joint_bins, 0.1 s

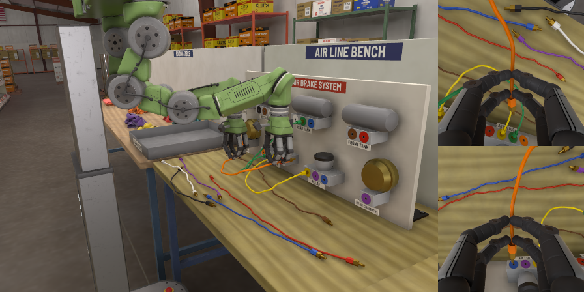R joints 23 -29 87 50 54 -142 -56, 426 -348 997, -4 -1 -100, 4 100 -1, 0, tips 19 -9 145, 18 6 144, -18 8 145, -18 -8 145. L joints -45 -9 71 40 46 -128 23, 395 -118 957, -1 0 -100, -38 92 0, 0, tips 19 8 145, 18 -6 144, -18 -7 146, -18 9 146. Torso joints 809. Base. Camera -194 -1197 1360, 42 86 -28, 89 -45 -4

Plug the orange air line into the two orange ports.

114 127 130 130 134 121 147 0 128 128 128 128 128 128 128 128 128 128 128 128 136 126 129 131 129 127 114 0 128 128 128 128 128 128 128 128 128 128 128 128 127 128 128 128
